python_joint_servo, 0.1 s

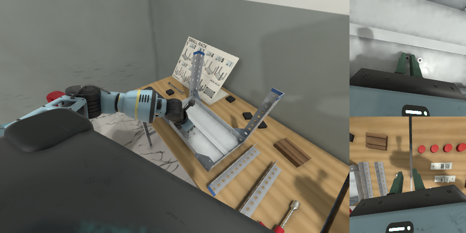R joints 111 85 -88 127 78 -85 -123, 407 -420 237, 32 -10 -94, -27 -96 1, 26. L joints 81 43 -89 100 52 -54 -143, 531 160 23, 40 -25 -88, -50 -87 1, 12. Torso joints 478. Base. Head 28 49. Camera 132 37 576, 58 31 -75, 47 -88 0
right.servo_j([1.933, 1.488, -1.528, 2.213, 1.354, -1.479, -2.145])
right.gripper.move(0.026)
left.servo_j([1.407, 0.744, -1.546, 1.753, 0.900, -0.935, -2.495])
left.gripper.move(0.012)
torso.move(0.478)
base.move(0.000, 0.000, 0.000)
head.move(0.494, 0.850)

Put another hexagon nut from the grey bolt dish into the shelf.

left.servo_j([1.399, 0.740, -1.549, 1.741, 0.893, -0.924, -2.497])
left.gripper.move(0.000)
